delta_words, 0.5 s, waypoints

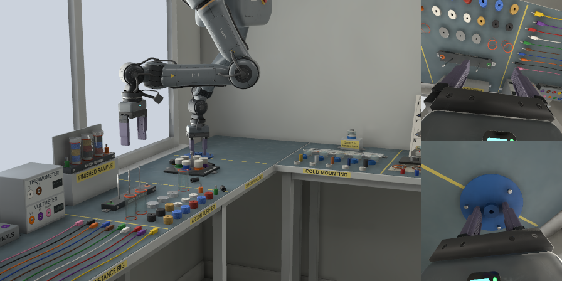R -61 643 2999, 0 100 0, -96 0 -27, 47. L -251 416 2158, 0 100 0, -42 0 -91, 94. Base. Camera 662, 0 19 98, 100 1 0

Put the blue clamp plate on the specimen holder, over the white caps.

R right 0 close 40 L right 0 B500500500
